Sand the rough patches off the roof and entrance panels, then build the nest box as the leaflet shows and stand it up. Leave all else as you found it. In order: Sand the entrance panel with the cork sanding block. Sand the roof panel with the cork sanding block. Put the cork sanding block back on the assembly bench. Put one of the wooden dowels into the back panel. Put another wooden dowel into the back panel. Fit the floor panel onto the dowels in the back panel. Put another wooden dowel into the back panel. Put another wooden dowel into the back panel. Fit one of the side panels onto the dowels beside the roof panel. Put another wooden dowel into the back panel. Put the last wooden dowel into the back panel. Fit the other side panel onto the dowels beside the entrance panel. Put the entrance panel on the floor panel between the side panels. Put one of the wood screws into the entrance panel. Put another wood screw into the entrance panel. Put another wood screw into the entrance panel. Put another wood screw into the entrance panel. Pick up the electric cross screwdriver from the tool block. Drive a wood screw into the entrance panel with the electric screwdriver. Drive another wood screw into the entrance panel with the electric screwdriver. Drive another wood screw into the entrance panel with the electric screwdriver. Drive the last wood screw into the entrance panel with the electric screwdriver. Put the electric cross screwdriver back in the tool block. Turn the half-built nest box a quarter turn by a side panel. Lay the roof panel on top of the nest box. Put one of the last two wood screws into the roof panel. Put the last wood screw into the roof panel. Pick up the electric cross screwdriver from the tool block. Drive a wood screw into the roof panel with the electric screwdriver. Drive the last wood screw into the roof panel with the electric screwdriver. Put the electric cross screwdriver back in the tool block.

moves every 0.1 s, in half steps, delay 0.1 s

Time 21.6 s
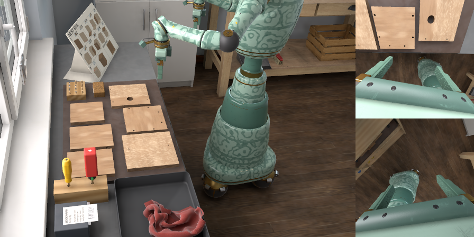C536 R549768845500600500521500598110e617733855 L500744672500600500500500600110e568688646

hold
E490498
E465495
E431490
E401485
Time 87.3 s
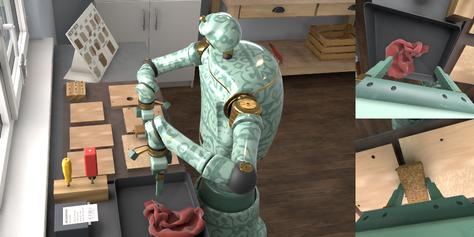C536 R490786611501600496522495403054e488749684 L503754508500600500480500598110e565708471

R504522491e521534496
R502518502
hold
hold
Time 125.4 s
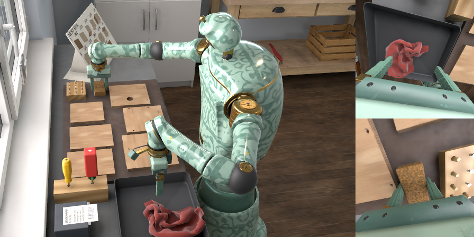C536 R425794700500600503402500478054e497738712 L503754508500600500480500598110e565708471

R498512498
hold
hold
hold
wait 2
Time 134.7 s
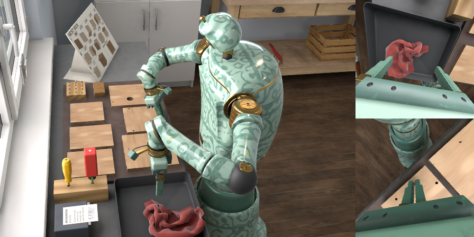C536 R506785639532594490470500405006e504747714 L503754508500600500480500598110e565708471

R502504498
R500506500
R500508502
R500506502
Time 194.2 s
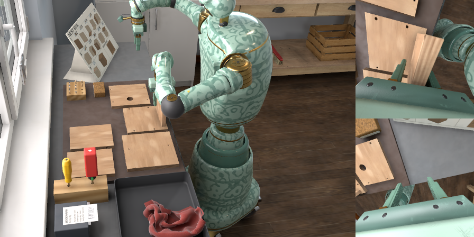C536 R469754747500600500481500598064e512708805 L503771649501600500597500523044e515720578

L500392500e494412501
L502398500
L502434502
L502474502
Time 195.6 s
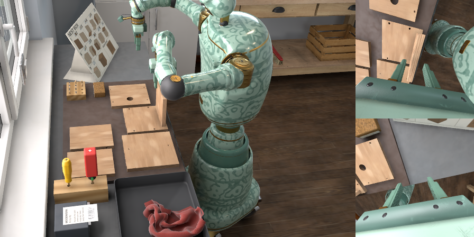C536 R468754747500600500481500598064e512707805 L503749649500600499597500523044e514704578

L500454500
L502462500
L502488500500502500500
hold
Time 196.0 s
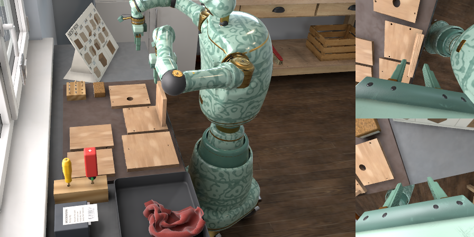C536 R469754748500600500481500598064e512707805 L503742649500600499597500523044e515698579

hold
hold
B503502500
B508506500
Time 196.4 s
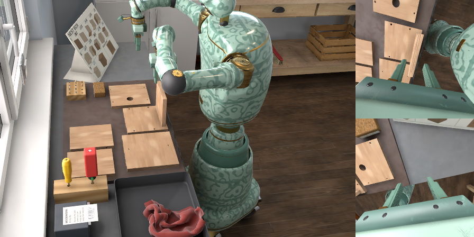C536 R469754747500600500481500598064e512708804 L503743649500600499597500522044e514698578

L498500498 B514510500
B518512500
B521514500
B522515500
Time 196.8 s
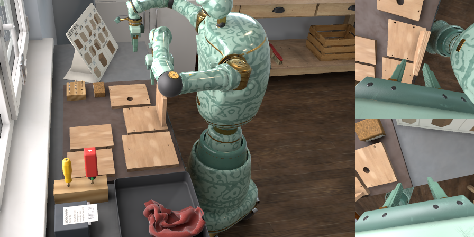C536 R464754743500600500481500598064e508708800 L498743644500600499597500522044e510698574

B522515500
B520513500
B515510500
B509506500
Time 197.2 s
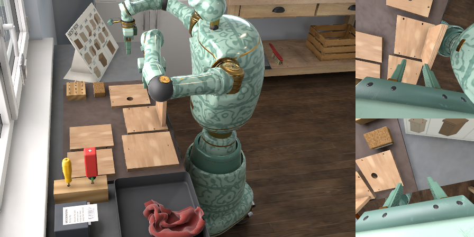C536 R456754734500600500481500598064e499708791 L490743636501600500597500522044e502698565

hold
hold
hold
hold
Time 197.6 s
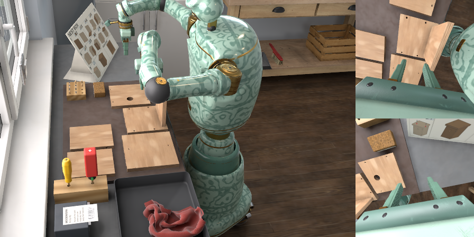C536 R455754733500600500481500598064e499707791 L489743635500600499597500522044e501698565

R477488483499500504460 L501476478500486500500
R452482467498500510460 L501458455500472500500
R429504450497498514473 L502474435500458500500
R415534441496498518500 L501504420500450500500
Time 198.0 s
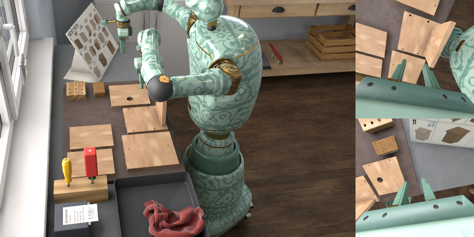C536 R448752729496600499481500598024e492707786 L489737629500600500594500535044e507693558

R407550437496498518500 L498522414500444500500
R407552439496498520500 L498522414500444500500e562520440
R409552439496498520500 L500522414500444500500
R409550439496500520500 L500522416500446500500
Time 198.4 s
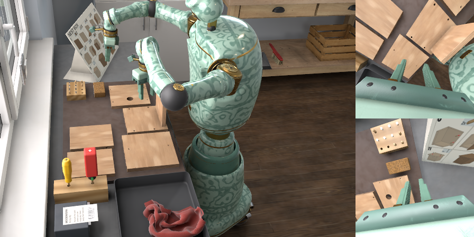C536 R431761718486599497479500598022e483713777 L488741613500600500576500565044e517695547

R407550437495500522500 L500522414500446500500
R411552440495498522500 L500522414500446500500
R420560446496498520500 L500522414498444500500
R432564455497500516500 L500522416498444500500
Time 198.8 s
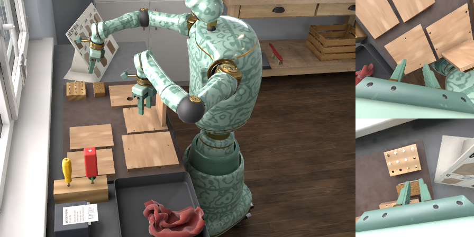C536 R410773704472596493478500598022e473723760 L487746593500600501540499592044e534700536

R459544473 L500522414498444500500
L502522416500446500500
R500500500499500504500 L502522416500446502500
L501520420498448502500
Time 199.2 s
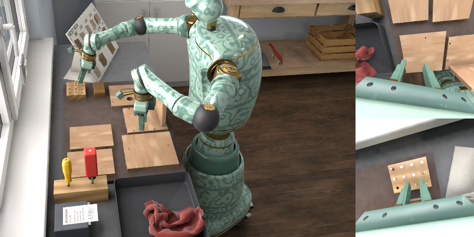C536 R403781699468594492478500598022e471726755 L487751575500600501500499600044e546703531

L501512449498466500500
L500504482
hold
hold
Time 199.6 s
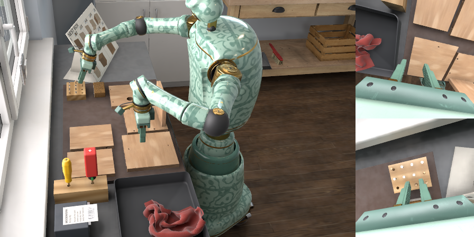C536 R403781699467594492478500598022e472726755 L487754566500600500480500598044e549704530

hold
R500498500
L500498502
hold
hold
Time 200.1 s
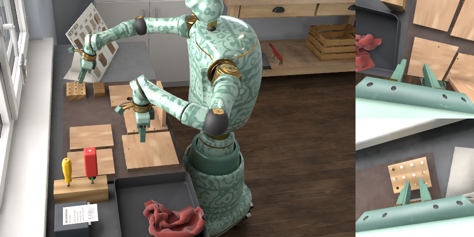C536 R403781699467594492478500598022e472726755 L487754566500600500480500598044e549704530

hold
R508514502
R513528505502500500500
R511532504
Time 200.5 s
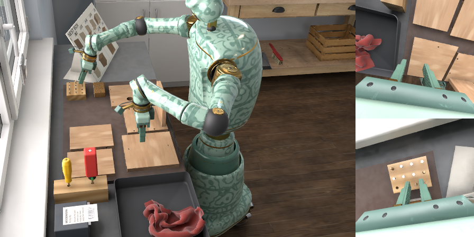C536 R404784700467594493478500598022e472728756 L487754566500600500480500598044e549704531

R506524501
hold
hold
hold
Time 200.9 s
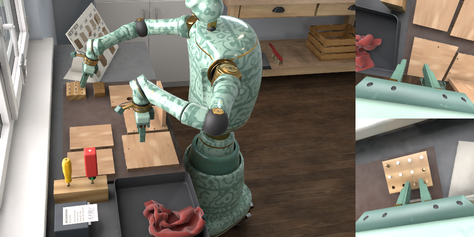C536 R405787700467594493478500598022e473729756 L487754566500600500480500598044e549704531

R500500502500500500478
hold
hold
R502500500
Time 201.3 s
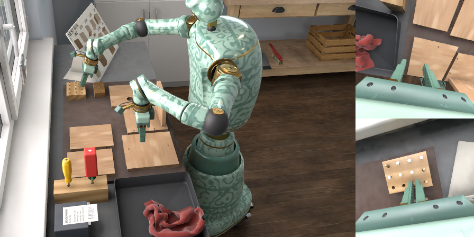C536 R404787700467594493478500598006e473729756 L487754566500600500480500598044e549704531

hold
hold
hold
hold
hold
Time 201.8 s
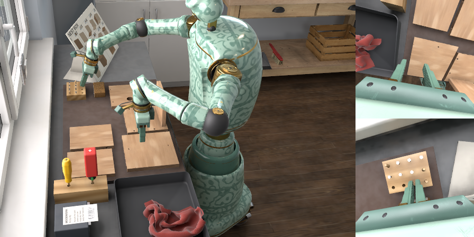C536 R405787700467594493478500598006e473729756 L487754566500600500480500598044e549704531

R500488500
R502476500
R502468500
R505468497500496500500
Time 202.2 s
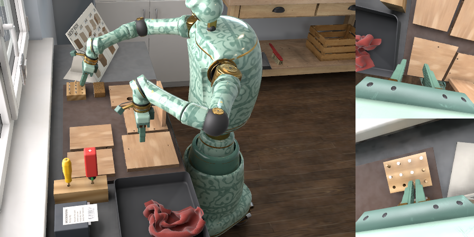C536 R405784700467594493478499598006e472727757 L487754566500600500480500598044e549704531

R518460483500482500500
R535458469500466500500
R550470458500452500500 L502498500
R558490451500444500500
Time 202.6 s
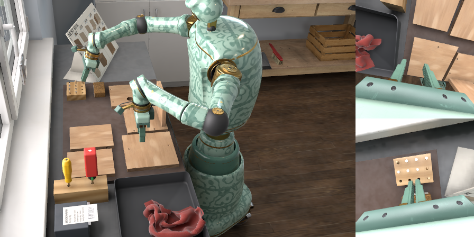C536 R408777697468594489466499594006e473725758 L486754566500600500480500598044e549704531

R561502446500440500500
R560504448500442500500
R564504448500440500500
R564502450500440500500e499504494
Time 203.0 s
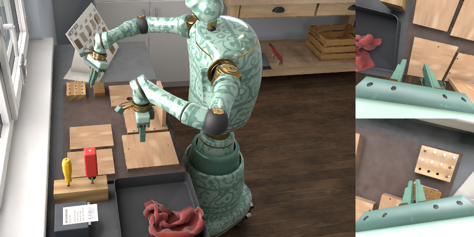C536 R420776686475594477431499572006e473727759 L487753566500600500480500598044e549704531

R564502448500440500500
R562502448500442500500
R564504450500442500500
R563504452500442500500
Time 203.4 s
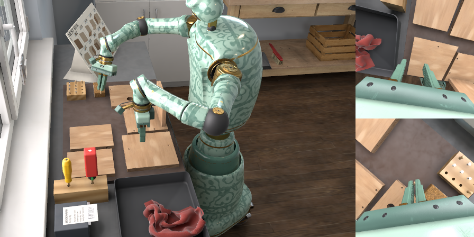C536 R433777675487594468407499536006e473728757 L487753566500600500480500598044e549704531

R563502452500442500500
R565502453502440500500
R565502453502440500500
R565502453500440500500
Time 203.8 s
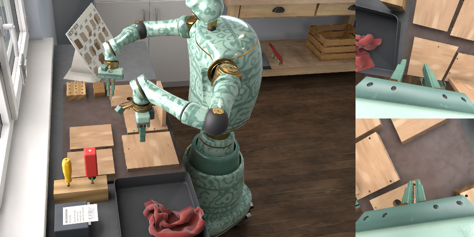C536 R448778664503594466401499488006e470731749 L487753566500600500480500598044e549704531

R563502454500442498500
R563504454500442498500
R563502454500442500500
R565502457500442500500
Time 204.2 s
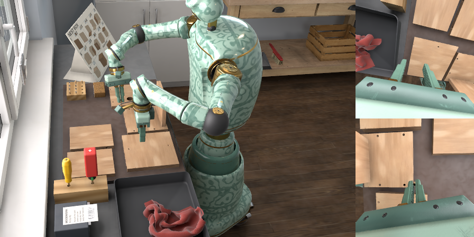C536 R461778654518594471415500448006e468733738 L487753566500600500480500598044e549704531

R563502456500442500500
R563504456500442500500
R563502456500442502500
R562502458500442502500
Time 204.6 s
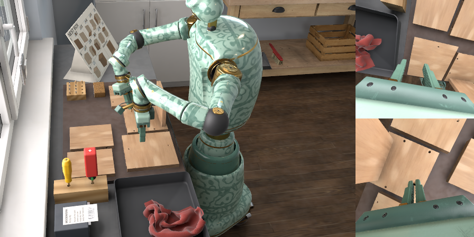C536 R474779644529594481444500417006e468734724 L487753566500600500480500598044e549704531

R562502458500442500500
R560504458500440500500
R560504458500442500500
R560504458500442502500
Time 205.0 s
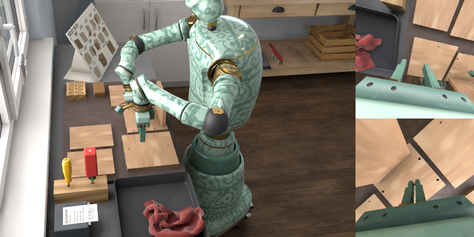C536 R487780635534594495485500401006e470734708 L487753566500600500480500598044e549704531

R556514461500446502500
R548522467500452500500
R529516480500472500500
hold
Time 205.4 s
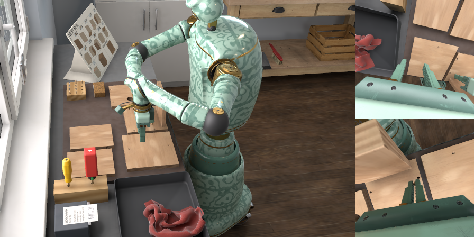C536 R497783627534594508522500402006e475735695 L487754566500600500480500598044e549704531

R502500500
R502500502500500500500
hold
R500506498
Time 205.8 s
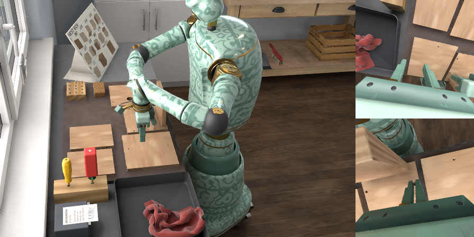C536 R498783627533594508523500403006e475735695 L487753566500600500480500598044e549704531

R503510497
R505510497
R504506499
R504504501
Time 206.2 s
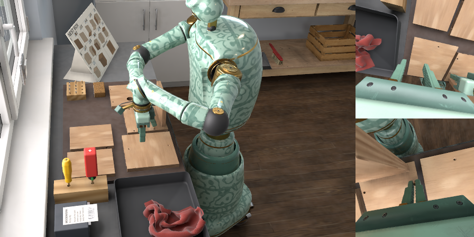C536 R498785626533594508523500403006e475736694 L487753566500600500480500598044e549704531

R504504501
R502506500
R498508500
hold
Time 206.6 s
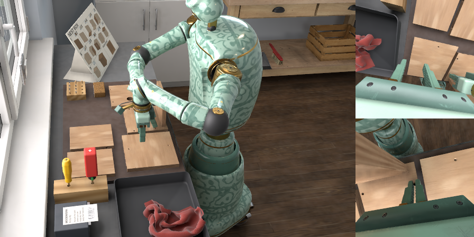C536 R498786626533594508523500403006e476737694 L487753566500600500480500598044e549704531

hold
hold
R500502500
hold
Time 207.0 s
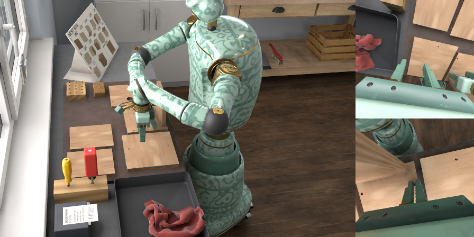C536 R498787626533594508523500403006e476737694 L487753566500600500480500598044e549704531

R502502500
R502504502500500500512
hold
hold
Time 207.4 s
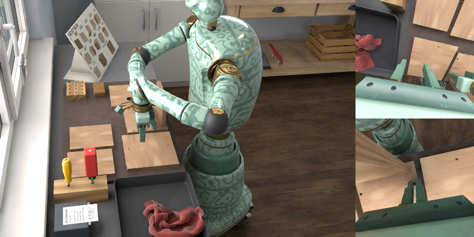C536 R498787626533594508523500403018e476738694 L487754566500600500480500598044e549704531

R500500500
R500496500500500502500
R500476498497498514500
R500458498493498525500e489472502
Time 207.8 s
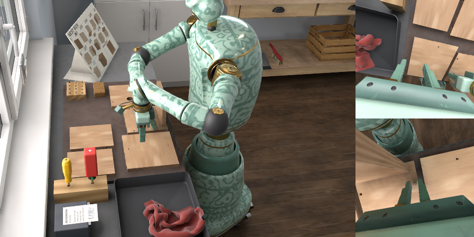C536 R498786626529595508523500403018e475736694 L487754566500600500480500598044e549704531

R502468500493500521500e491480502
hold
hold
R500498500500500500482
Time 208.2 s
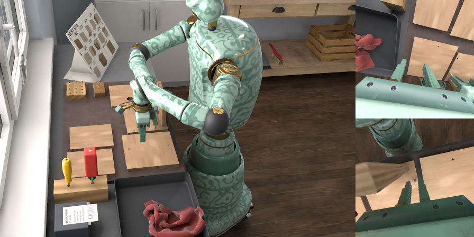C536 R498782626520598505523500403018e474734695 L487753566500600500480500598044e549704531

hold
hold
hold
R500502500
R502512500
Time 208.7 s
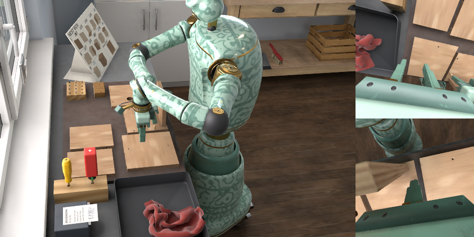C536 R498782626520598505523500403000e474734695 L487753566500600500480500598044e549704531

R502522500
R500528502
R500526502
R500524502502500500500
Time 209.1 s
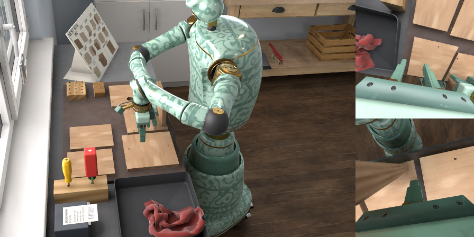C536 R498785626520598504523499403000e475736695 L487753566500600500480500598044e549704531

hold
hold
hold
hold
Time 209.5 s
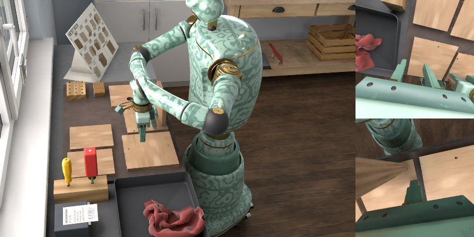C536 R498786626520598505523500403000e475736695 L487753566500600500480500598044e549704531

hold
hold
R504492501
R506472501
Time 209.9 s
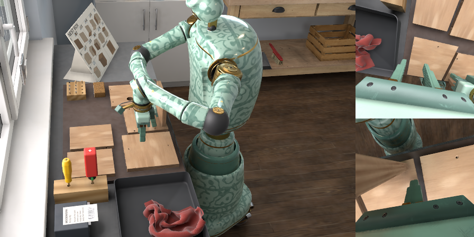C536 R498786626520598505523500403000e475736695 L487753566500600500480500598044e549704531

R504470501
hold
hold
hold
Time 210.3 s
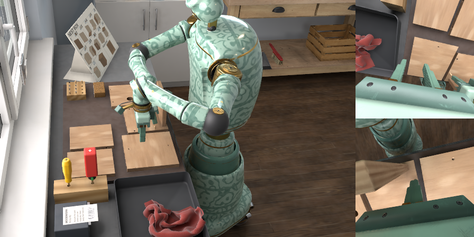C536 R498782626520598505523500403000e474733695 L487753566500600500480500598044e549704531

hold
hold
R485474513498516500522
R468454526498532498500
